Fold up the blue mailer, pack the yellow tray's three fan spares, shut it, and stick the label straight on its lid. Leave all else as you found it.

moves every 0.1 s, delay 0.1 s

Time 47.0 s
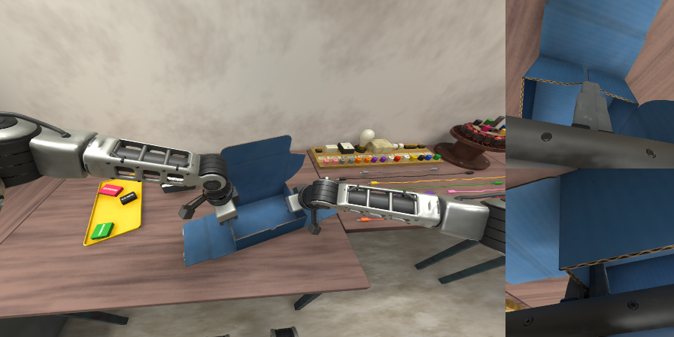C543 R535629341483587547406500467002e606562283 L480614318502600510455492589000e415533296

L490496492496481500500
L490496492496481499500e492497496
Re499499502 L489497493497481499500
L488497493497481500500
L487499493497480500500
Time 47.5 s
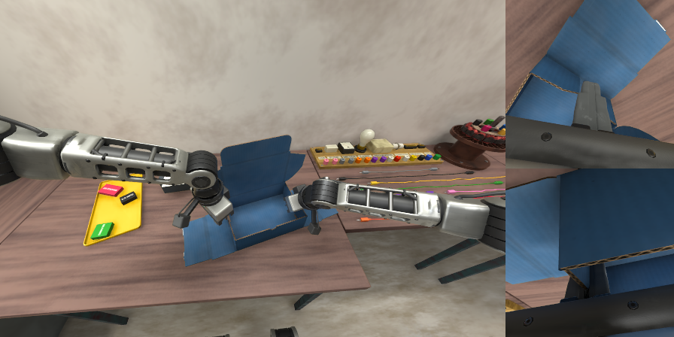C543 R535629341483587547406500467002e606561284 L475612314500600504427497568000e410532294

L486501494498481500500
L485503494498481500500
L483505494498481500500
L481508494499481500500
L479510494499480500500
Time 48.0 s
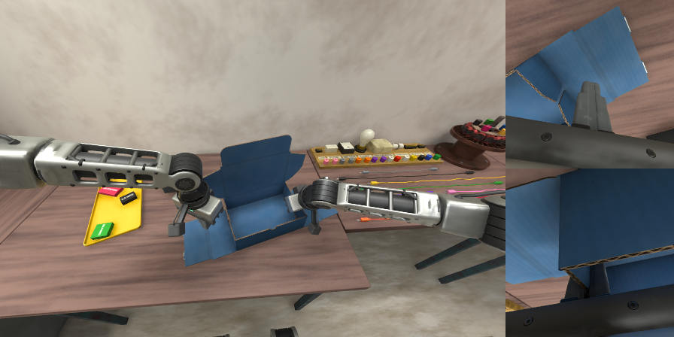C543 R535629341483587547406500467002e606561284 L466613310500600500407500537000e403533290

L479511494500480500500e483502487
L478512495500481500500
L477513495500481500500
L477513495500481500500
L477513495500481500500
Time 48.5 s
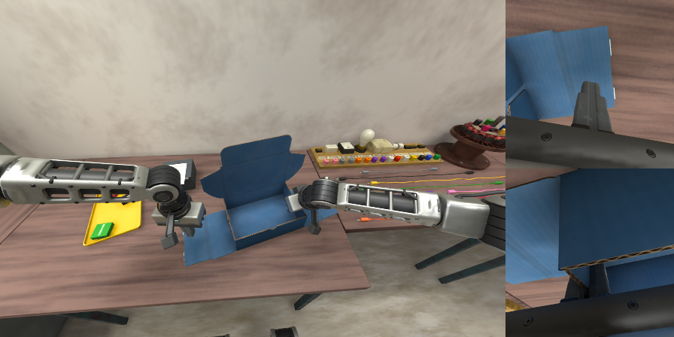C543 R535629341483587547406500467002e606561284 L453620307500600500400500498000e393536281

L477513495500481500500
L477513494500480500500
L479511495500482500500
L487507497500489500500
hold
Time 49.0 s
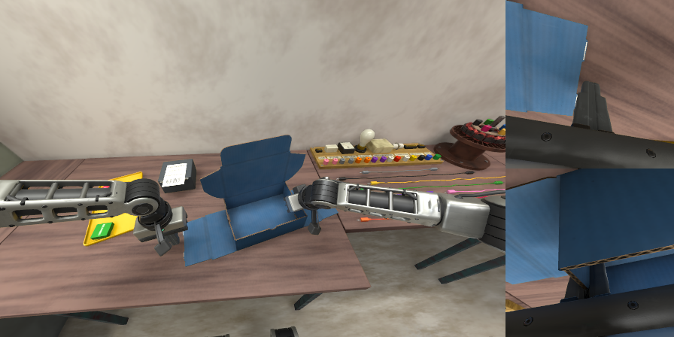C543 R536629341483587547406500467002e606561284 L443625304500600500405500468000e387538273

hold
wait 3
L500499500
L500499499
hold
hold
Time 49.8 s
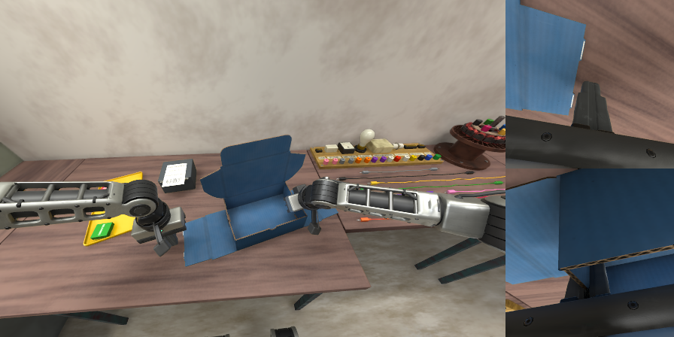C543 R535629341483587547406500467002e606561284 L443625304500600500406500467000e386539272

hold
L500509502500503500500
L501518503500506500500e506504507
L502520502
L503517502
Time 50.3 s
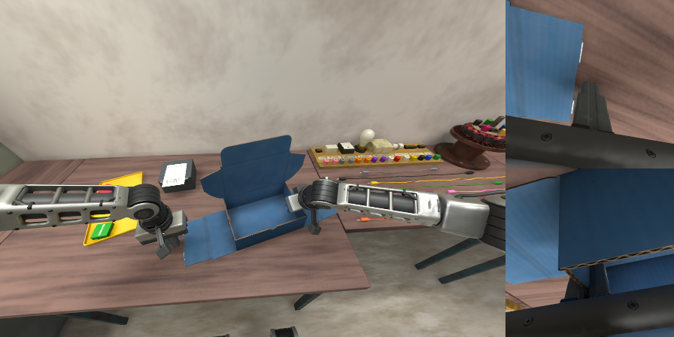C543 R535629341483587547406500467002e606561284 L443630304500600500404500472000e387540273

L504511502
L506504503
L509503504
L512503504500500499500
L511502504
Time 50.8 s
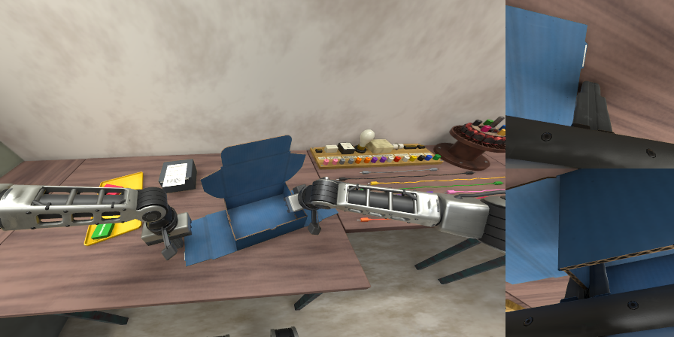C543 R536629341483587547406500467002e606561284 L444633305499600500404499472000e389542276

L506500503501500500500
L506499503508501501500
L505497502515501504500
L504496501518500505500
L504495502517499504500
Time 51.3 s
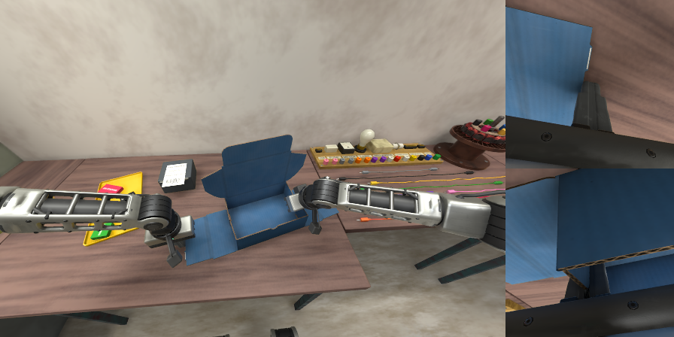C543 R536629341483587547406500467002e607560284 L446632306493599513404497472000e390543277

L505494502512494500500
L505492502506489496500
L505488502504492490500e487494487
L505483502505497484500e480488477
L507480502507500482500e477490470
